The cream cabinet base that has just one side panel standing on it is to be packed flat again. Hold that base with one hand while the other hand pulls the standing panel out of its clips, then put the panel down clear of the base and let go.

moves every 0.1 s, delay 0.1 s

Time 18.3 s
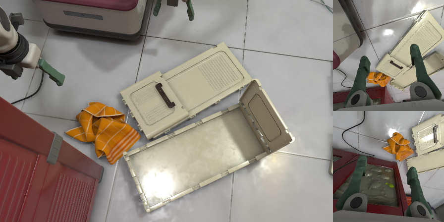C570 R423660329500600500599500485100e395621380 L508693401500600500599500485100e558628432

hold
R500503500 L500503500
R500509500e500510500 L500510500e500511500
R500518500e500518500 L500518500e500516499
R500523500e500523500 L500523500e500523500
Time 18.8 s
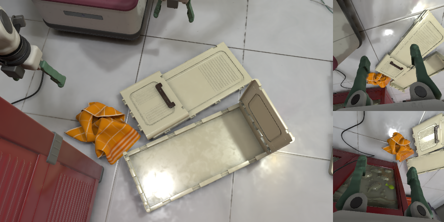C570 R423663329500600500599500485100e395623380 L508696401500600500599500485100e558630432

R500524500e500524500 L500524500e499528502
R500523500e500522500 L500523500e499526502
R500518500e500518500 L500517500e500516498
R500509500e500511500 L500509500e501504496
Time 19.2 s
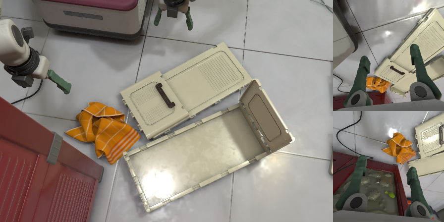C570 R423674329500600500599500485100e395634380 L508707401500600500599500485100e558642433

R500502500
hold
hold
hold
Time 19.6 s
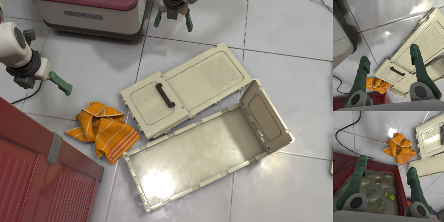C570 R423675329500600500599500485100e395636380 L508708401500600500599500485100e558642432

R501501501500501499487 L500500499500498500497
R505507502501509497500 L502501491500490502500
R509513503502517494470 L505501482499482503493
R512517504503522492500 L507501476499476504500
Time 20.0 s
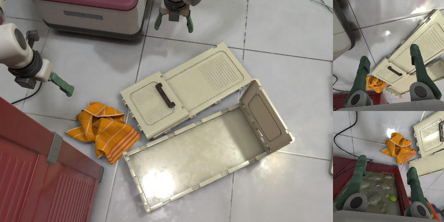C570 R425677329503600501597497475100e394637380 L509708399498600500600502495100e558642431

R514517505504524491460 L507501474498473505489
R515518505504525491461 L508501473498473505500
R514518504504526491460 L510500473498473505495
R515518503505526491462 L511500473498473506500
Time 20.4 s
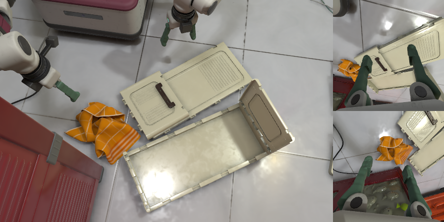C570 R431685332517598503580488441071e394646381 L512708387492600496593509535088e558641431

R515517503505525491460 L511499474497473506496
R515517503505525491463 L512498474497473505500
R514517502505525491460 L513498475497473505496
R514517502505525491467 L513497476497473506500
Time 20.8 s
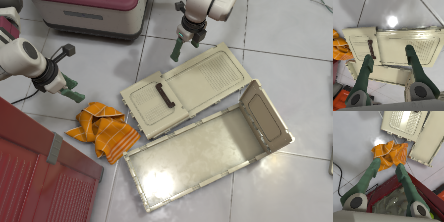C570 R438693333531595501549484414035e393655383 L518708375486598488569518570080e558640430

R515516502505525491469 L514496476497473506495
R515516502505525491500 L515496476497473506500
R514516501505525491500 L515495477496473507496
R513516501505524491500 L516494478496474507500
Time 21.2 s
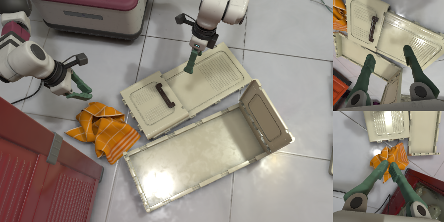C570 R444700334543590493511488401000e394666388 L524706365484596477532527591071e558640429

R512514501505522491500 L517493479497474506496
R511512501504520492500 L518493479496473506500
R509511500504517494500 L518492480496473507496
R507509500503513495500 L519492482496474507500
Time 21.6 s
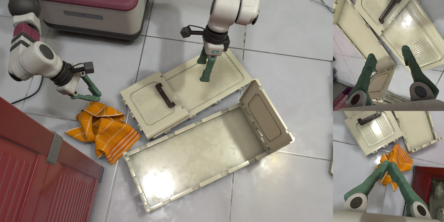C570 R449706334551585484477496403000e396675394 L532703355486593466490533594064e558638429

R505506500502510496500 L520492482496474507496
R503503501501506498500 L520491483496473507500
L520490484495473507495
R500500500 L521490485495474507500
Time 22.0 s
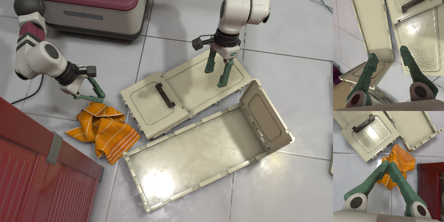C570 R451709334552583480464500407000e397679398 L541699348492589456449535579056e558636429

L522491486495474508496
L522490487495474508500
L522489488495474508496
L523489489495474509500
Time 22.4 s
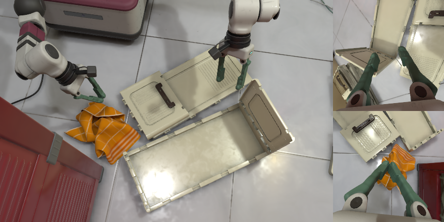C570 R451709334552583480464500407000e398679398 L551694342501585448419531549048e558634428

L524489490494474509500
L523489492494474508500
L523490494494474508500
L524490495494474509500
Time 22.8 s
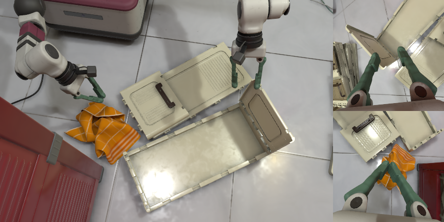C570 R451709334552583480465500407000e398679398 L562690338511581443403521510045e558632427

L524490496494474509500
L523492496493475509500
L521494496493477508500
L519501494495482506500
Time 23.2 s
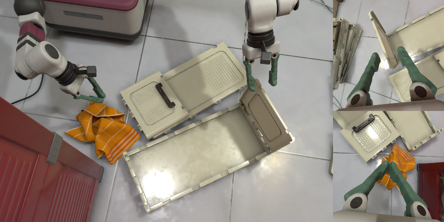C570 R451709334552583480465500407000e398679398 L572686336523578441405506471045e557631426

L517507492496488504500
L510512490
L504511491
L501507495
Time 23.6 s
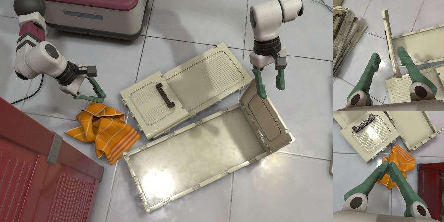C570 R451709334552583480465500407000e398679398 L578689332527576442410499457045e557639424

L500502498
hold
hold
L502507494501500500494
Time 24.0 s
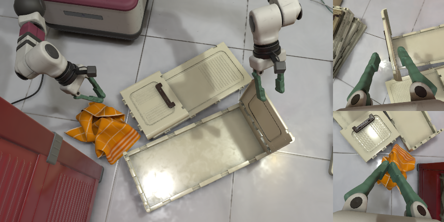C570 R451709334552583480465500407000e398679398 L578691331527576441410500457045e556642422

L504514488501500500489
L504519485500500500500
L505519485499500499489
L506518486
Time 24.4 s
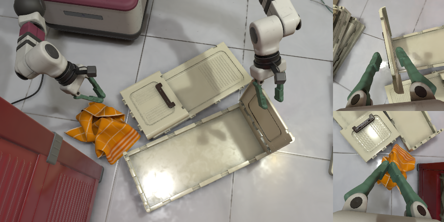C570 R451708334552583480465500407000e398679398 L580697326527577442410500457034e554650417

L506516488500500500500
L504512491
L503509493
L502505496
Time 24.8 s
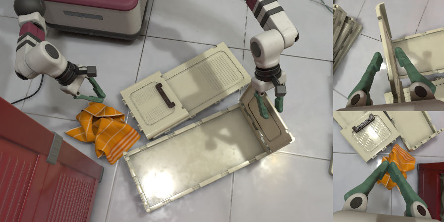C570 R451709334552583480465500407000e398679398 L582704321527577442410500457033e549657410

hold
hold
L500499500500500500467
hold
hold
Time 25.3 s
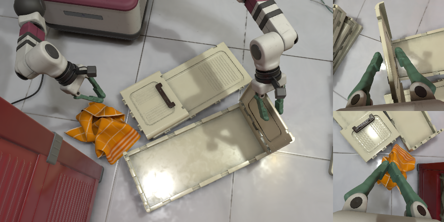C570 R451709334552583480465500406000e398679398 L583705320527577442410500457033e548658409

hold
hold
hold
hold
